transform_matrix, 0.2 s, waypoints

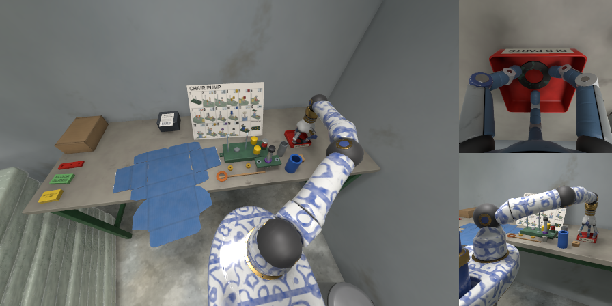R 565 -375 21, 3 -2 -100, 54 84 0, 50, tips 0 -34 146, 28 16 146, -29 16 146. Base. Head -10 51. Camera 15 138 678, 61 -11 -78, -17 -99 0
matrix: -0.843 0.537 0.032 0.565 0.537 0.843 -0.016 -0.375 -0.035 0.003 -0.999 0.021; gripper: 0.050; thumb: 0.000 -0.034 0.146; index: 0.028 0.016 0.146; middle: -0.029 0.016 0.146
base: 0.000 0.000 0.000
head: -0.171 0.897

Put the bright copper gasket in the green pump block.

matrix: -0.843 0.537 0.032 0.565 0.537 0.843 -0.016 -0.375 -0.036 0.003 -0.999 0.021; gripper: 0.054; thumb: 0.000 -0.035 0.147; index: 0.031 0.018 0.147; middle: -0.030 0.017 0.147
head: -0.173 0.894
